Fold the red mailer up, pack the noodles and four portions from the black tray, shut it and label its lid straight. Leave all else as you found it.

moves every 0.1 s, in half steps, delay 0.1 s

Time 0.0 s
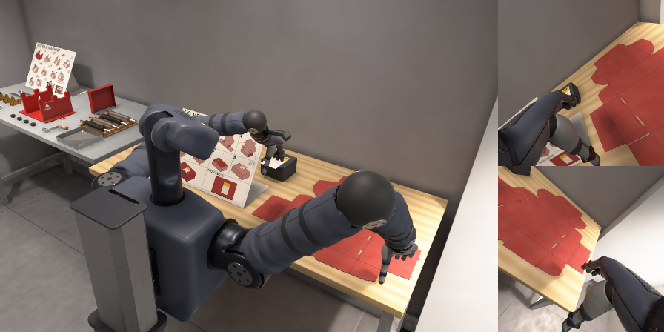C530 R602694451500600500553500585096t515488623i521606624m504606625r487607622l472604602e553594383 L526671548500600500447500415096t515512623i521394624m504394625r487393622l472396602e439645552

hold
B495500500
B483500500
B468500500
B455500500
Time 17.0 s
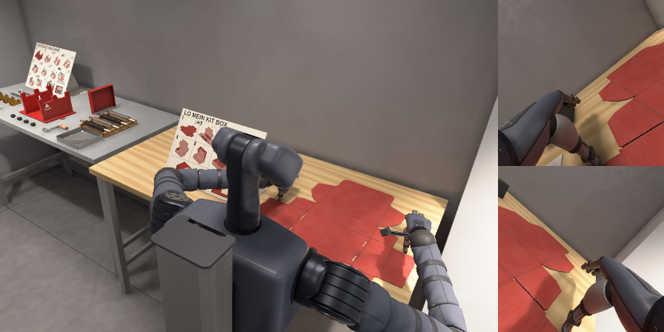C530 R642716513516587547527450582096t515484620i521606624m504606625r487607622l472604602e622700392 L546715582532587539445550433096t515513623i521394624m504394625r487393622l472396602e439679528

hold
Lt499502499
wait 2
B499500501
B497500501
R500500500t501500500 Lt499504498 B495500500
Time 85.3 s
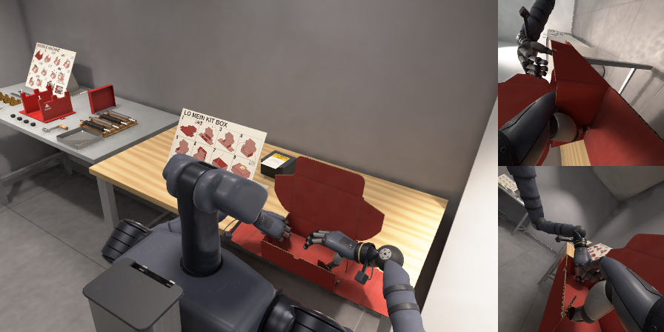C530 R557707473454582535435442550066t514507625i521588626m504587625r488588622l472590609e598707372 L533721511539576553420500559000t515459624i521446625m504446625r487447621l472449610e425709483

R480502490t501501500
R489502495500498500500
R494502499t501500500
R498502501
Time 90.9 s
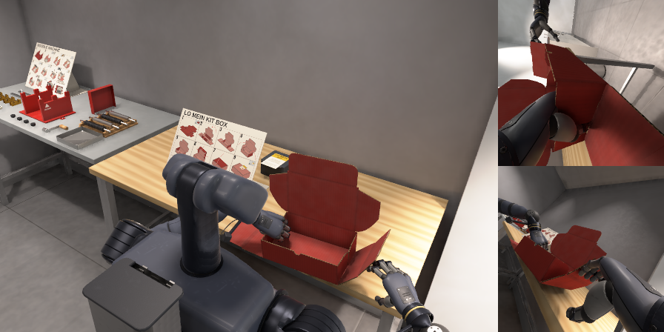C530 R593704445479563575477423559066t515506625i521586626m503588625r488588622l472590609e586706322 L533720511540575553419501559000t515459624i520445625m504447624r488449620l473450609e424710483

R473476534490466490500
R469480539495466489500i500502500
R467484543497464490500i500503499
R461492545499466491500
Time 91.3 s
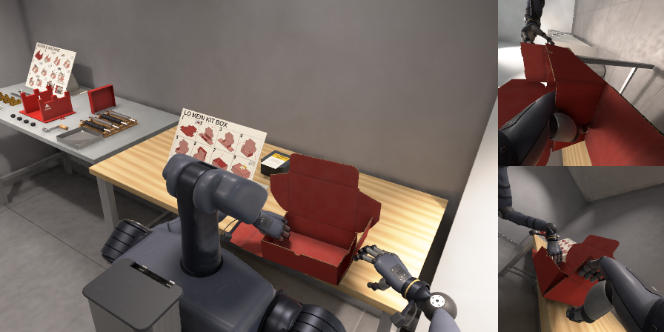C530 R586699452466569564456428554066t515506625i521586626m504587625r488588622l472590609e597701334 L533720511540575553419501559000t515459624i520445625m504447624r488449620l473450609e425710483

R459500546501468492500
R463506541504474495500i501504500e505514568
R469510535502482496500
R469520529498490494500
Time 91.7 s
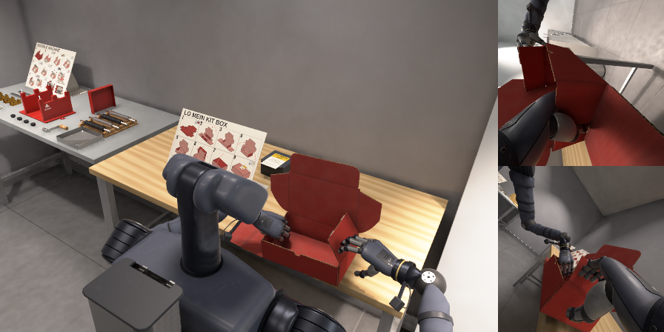C530 R578699460456570556442430542065t515506625i521585625m504587625r488588622l472590609e600704351 L533720511540575553419501559000t515459624i521445625m504447624r488449620l473450609e425709483

R469528525495496489500i501505500
R472532520488500484500
R480532517486502481500
R490522510492502486500i500500501
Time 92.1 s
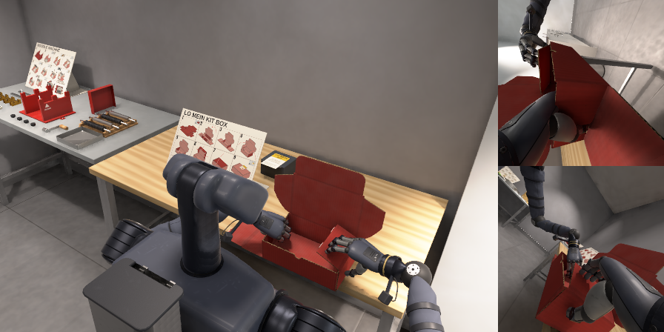C530 R572705465461577550434439544068t515506625i522591625m504587625r488588622l472590609e601704357 L533721511539575553419500559000t515459624i521445625m504447625r487448621l472449610e425709483

R496510505i499498501
Rm501500500
R500504503497500500500i499497500
Ri500497500m501500500
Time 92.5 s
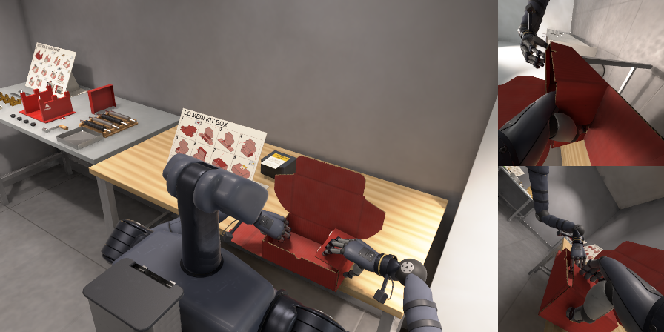C530 R572706465465580549432442545068t515506625i521590626m504587625r488588622l472590609e602703358 L533721511539575553419500559000t515459624i521445625m504447625r487448621l472449610e425709483

Ri500496500
R501504504499500498500t500502500i500496500m500496501r500496500l500496500
R499504506494496495500t500503500i500495500m500495500r500495500
R499506508487494492500i500495500m500495500l500496500
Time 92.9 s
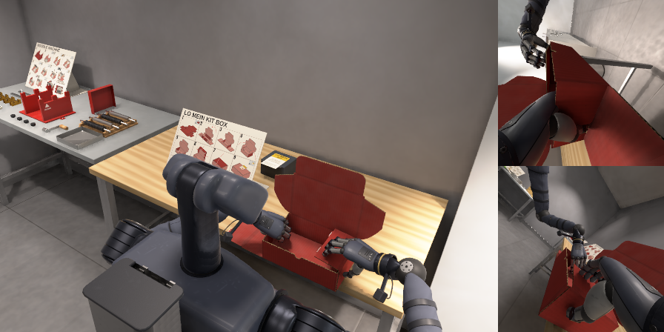C530 R571706465465580548432443546066t515507625i521588625m504586626r488586622l472587609e602703358 L533721511539575553419500559000t515459624i521445625m504447625r487448621l472449610e425709483

R499506508483494490500t500503500i500495500m500495500r500495500l500495500
R497506510483494487500t500498500i500499500m499500500r500497500l500497500
R499508508482494486500t500506500i500497500m500499500l500498500
R499512506481496484500
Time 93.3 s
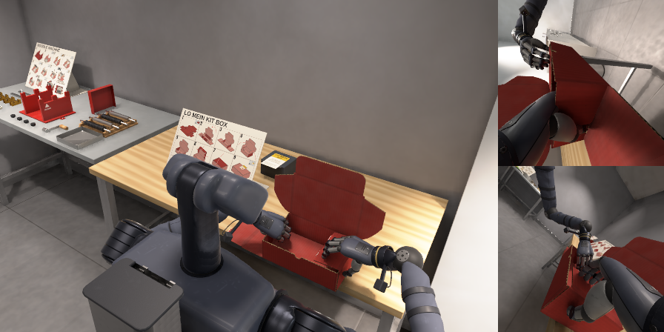C530 R571707466470588537425454548062t515508625i521585625m504584625r488581622l472582609e604699364 L533721511539575553419500559000t515459624i521445625m504447625r487448621l472449610e425709483

R499516506482498481500
R499516506482498481500t500505500i500495500m500495500r500497500l500497500
R501518504481498484500i500495500r500496500l500496500
R501520504481498484500t500505499i500495500m500494499r500496500l500496500
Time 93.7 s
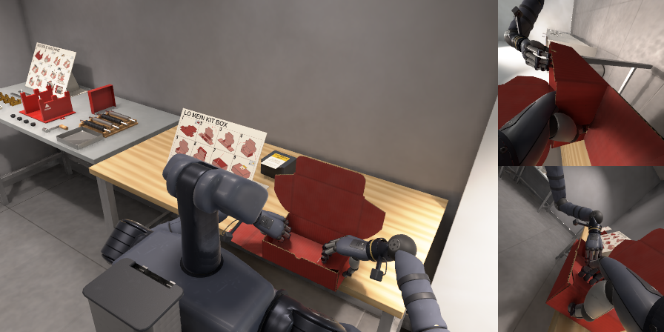C530 R571710466481595524419471551053t515514625i521582625m504582625r488579622l472581609e606695370 L533721511539575553419500559000t515459624i521445625m504447625r487448621l472449610e425709483

R500520503481498484500t500506499i500495500r500496500l500496500
R500520503481498484500t500505499i500495500m500496500r500496500l500496500
R502520503481500484500t500505500m500497501r500496500l500496500
R502518503483500483500i500496500m500496501r500496500l500497500
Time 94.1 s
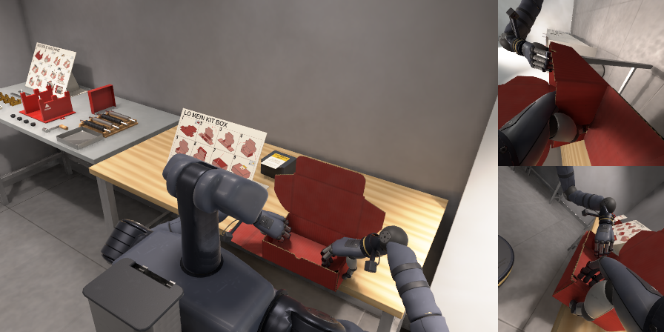C530 R572714465492599510416488553043t515519624i521577625m504577625r488574622l472576609e607693376 L533721511539575553419500559000t515459624i521445625m504447625r487448621l472449610e425709483

R502514503485500486500t500504500i500496500m500496500r500496500l500497500
R504510502486500491500t500504499i500495499m500495499r500498500l500496500
R506508501490500493500t500505499r500498500l500496500
R506508501491500491500i500496500m500497500l500497500
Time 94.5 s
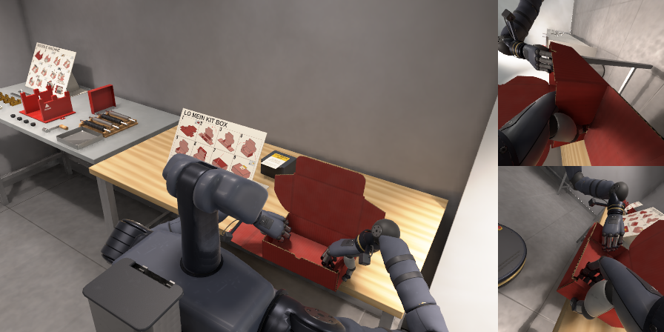C530 R573717465501600499416502554033t515524624i521572625m504572625r488571622l472571609e607690381 L533721511539575553419500559000t515459624i521445625m504447625r487448621l472449610e425709483

R503508500493500490500t500503500l500498500
R503506500495500489500t500502500m500498500r500499500
Rt500503500i500497500m500497500r500499500l500498500
Ri500497500m500497500r500499500l500497500
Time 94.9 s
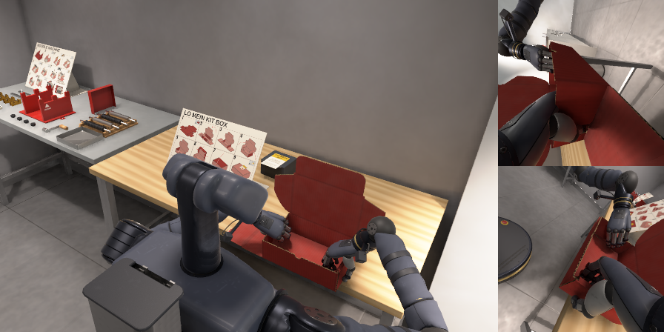C530 R574718464509600495416510553028t515527623i521570625m504570625r488569622l472569609e607689383 L533721511539575553419500559000t515459624i521445625m504447625r487448621l472449610e425709483

Rt500503500i500497500m500497500r500499500
Rt500503499i500496499m500496499r500499500l500497500
Rt500505499i500495499r500498500
Rt500506499i500495499m500496500l500498500
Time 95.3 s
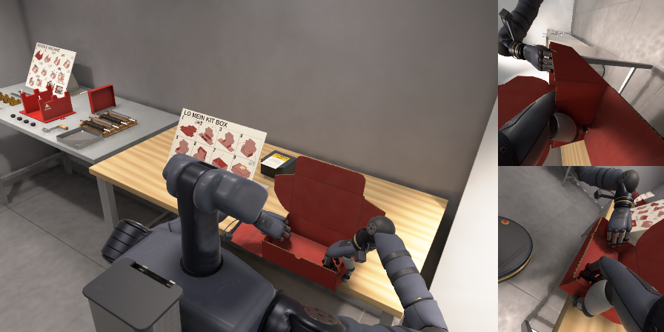C530 R574718464509599495416510554022t515530623i521567625m504567625r488568622l472565609e607689383 L533721511539575553419500559000t515459624i521445625m504447625r487448621l472449610e425709483

Rt501506499m500497500r500498499 L500502503500500500500
Rt501508498i500495499m500496499r500498499l500499500
Rt501509498i500495499m500496499l500498500
Rt501510497i500495499m500496499 Lt503481493l501500499
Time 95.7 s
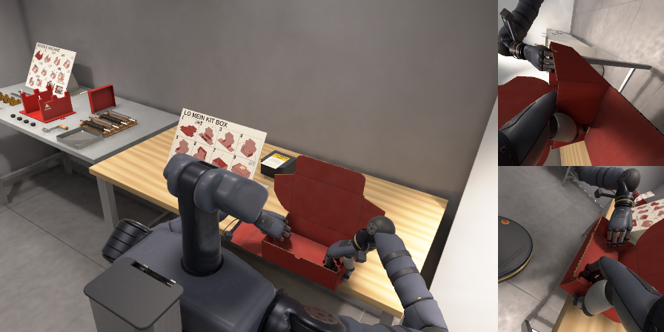C530 R574718465509599495416510554017t516532623i521564625m504564625r488565621l472564609e607689383 L533720511538576553419500559000t515459624i521445625m504447625r487448621l473449610e426709484

Rt501511497i500495499m500496499 L501504502
Rt500511497i499494499m500496499l500498500
Rt500511497i499494499m500496499
Rt500512496i499493498m500495499l500498500
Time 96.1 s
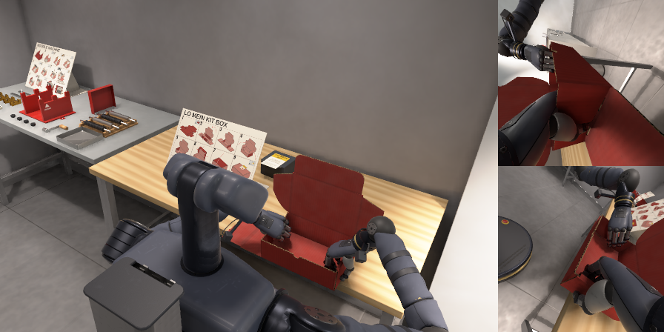C530 R574718465509599495416510554011t516536622i521561624m504562624r488565621l472561609e607689383 L533720511539575553419500559000t515458624i521444626m504447625r488448621l474449609e425709483

R498500501t501514496i500492498r500499500l500498500 L500508503t503475488i499515493m501506497r501502499l499500500
R497500502t501515495m501495499 L498518504502500499500t505463479i498522489m501509495r501504499
Rt501515494i500492497m501495498l500498500 L496526505503500498500t506460476i498524488m501510495r501503499
Rt501516494i500491497m500494498r500499500l500498500 Lm500510494l500501500
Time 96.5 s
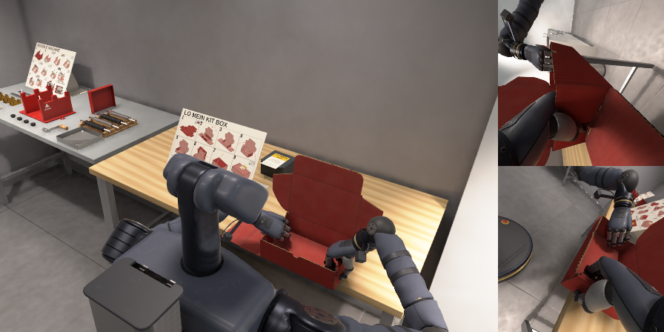C530 R574718464509599495416510554006t516538622i521559624m504559625r488564621l472559609e607689383 L533720511540574554419501559000t516457624i522444625m505447625r488449621l473449609e425710483

R498502504501500504500t501517493i500490497 Lt505460476m500510495r500503499
R501500502508500514500t501518493m500494498r500499500 L498526504
R506496498514500522500t502521491i499489496m501493497r500498500l500499500
R506498498517500527500t502522490
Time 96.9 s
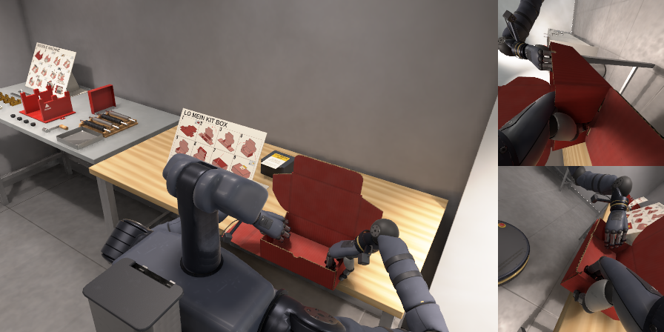C530 R574718464502600499416502554005t516539622i521558625m504558625r488563621l472558609e607690381 L533721511540574554419501559000t515457624i521444625m504447625r488449621l473449609e424710483

R507498500517500527500i499487495m500491497r500498500l501497499
R507498500517502527500t502522490i499486495r500498500
R507498500517502527500t502522490i499485494m500490496
R507498500516502526500t502523489m501490495r500498499
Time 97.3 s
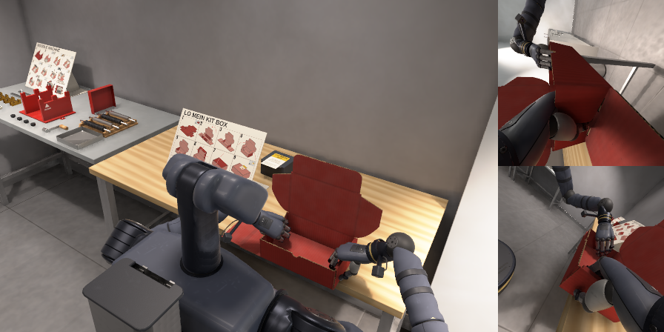C530 R574717464482598512418478552004t516540622i521558625m503558626r488561621l472561610e606694374 L533721511540574554419501559000t516457624i521444625m504447625r488449621l473450609e424710483

R507496500515502524500t502525488r500497499
R510494500514504519500t503527487 L496526505
R511492502512504516500t503529486i499486494l501495499
Rt503531485m500493496
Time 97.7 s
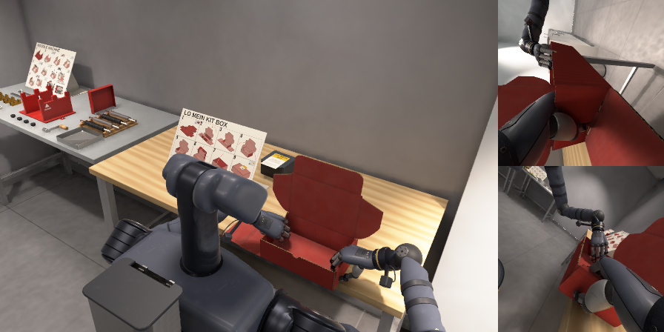C530 R574718464470593519420464549004t516537623i521557624m504556625r488558620l472561609e604698370 L533721511540574554419501559000t515457624i521444626m504447625r488449621l472449609e425710483

R508492501505506506500t503532484i500486494r500499500
R506492501496506495500t503533483i500485494l501496499
R502494503491506484500t504534482m501492496r500498500
R501500504488506479500i499484493m501491495r500497499
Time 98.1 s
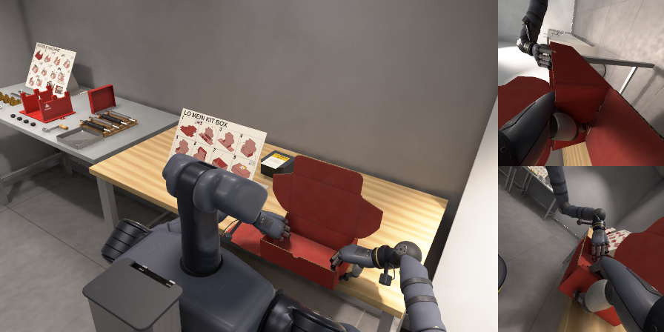C530 R574717464474595516419470550004t516539623i520557625m504557625r488559621l473561609e605697371 L533721511540574554419501559000t516457624i521444626m504447625r488449621l472449609e425710483

R499504506485504479500t504535481i500480491m501488494
R497506507484502477500
R496506505485502476500
Rt502536479m501488494r501497499l499498500
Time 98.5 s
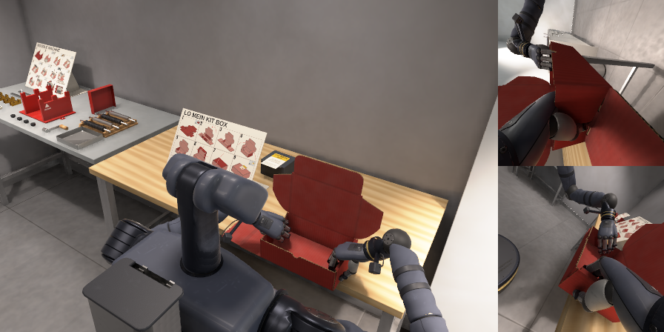C530 R574718464491599506416490553003t517538623i527556625m504556625r488558620l474558609e606693376 L533721511540574554419501559000t515457624i521444626m504447625r488449621l472449609e425710483

R501504502496502495500
R503504500
Rt502537479i492481491l501498500
Lt503473486i499516493m501507496
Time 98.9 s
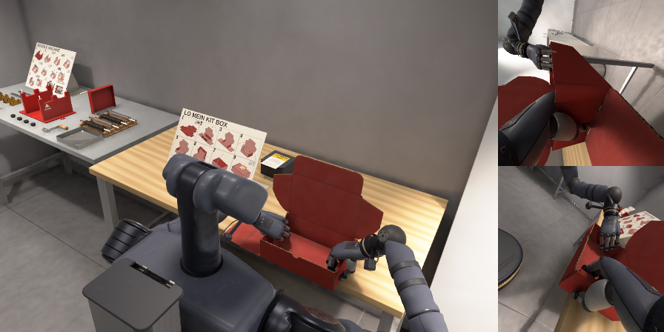C530 R574718465495600504416494554003t518538623i528556624m506556625r488557620l473558609e606692378 L533721511540574554419501559000t515457624i521444626m504447625r488449621l472449609e425710483

R500504503 L496520505t501493498i500504499m500502499r500501500
R496502505 L496516505t500501500i500499500m500499500r500499500l500499500
Ri501482492l502497499 L499510506t500502500i500497500m500498500r500497500l500497500
L498504504500500500500t500502499i500496500m500496500r500496500l499496500
